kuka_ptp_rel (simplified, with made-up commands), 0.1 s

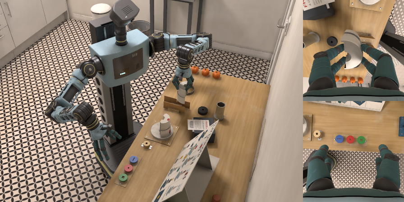R joints 33 60 -4 104 77 -97 76, 512 -357 166, 41 28 -87, 57 -82 0, 112, tips 19 -66 131, 19 66 131, -19 66 131, -19 -66 131. L joints 97 51 -75 118 104 -107 108, 392 171 195, 0 1 -100, -79 -62 0, 30, tips 19 22 129, 19 -24 130, -19 -24 130, -19 24 130. Torso joints 605. Base. Camera 1392 -738 1291, -61 43 -67, 58 81 -1

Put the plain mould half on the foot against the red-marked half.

R: PTP_REL {A1 0.08, A2 0.01, A3 0.00, A4 0.00, A5 0.03, A6 -0.06, A7 0.03}
L: PTP_REL {A1 1.88, A2 -4.39, A3 -1.79, A4 -1.69, A5 0.73, A6 1.51, A7 1.96}
L: GRIP(15.2)
